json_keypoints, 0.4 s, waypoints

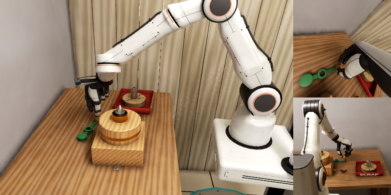R 701 -64 66, 0 0 -100, 60 -80 0, 26, tips 22 42 177, 33 89 179, 9 91 178, -14 57 94, -30 55 85. Base. Camera 348 844 641, 12 -87 -47, -99 -16 4
{"arm": {"points": [700.6, -64.6, 185.7, 686.9, -45.8, 65.7, 714.6, -82.4, 65.6], "thumb": [21.6, 42.4, 176.8], "index": [33.4, 88.5, 178.6], "middle": [8.6, 90.7, 177.9], "ring": [-14.2, 57.1, 93.9], "little": [-30.3, 55.4, 84.9]}, "base": [0.0, 0.0, 0.000]}

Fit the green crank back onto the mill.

{"arm": {"points": [700.7, -65.4, 156.3, 691.5, -52.1, 36.3, 711.3, -78.2, 36.4], "thumb": [20.8, 44.7, 176.9], "index": [33.4, 77.8, 178.3], "middle": [8.6, 82.3, 177.8], "ring": [-13.7, 57.3, 93.6], "little": [-30.0, 55.4, 85.0]}}
